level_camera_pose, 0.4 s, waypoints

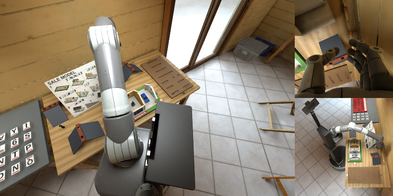R -269 645 824, -7 99 14, -27 -15 95, 24, tips 0 -25 176, 30 23 178, 0 22 178, -30 23 178. Base. Head -80 57. Camera 811, 0 83 55, 100 0 0
R433661456493599514473485595024t500500500i500500500m500500500r500500500 B500500500 E500500

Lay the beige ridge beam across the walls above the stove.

R427680469488598517447479582024
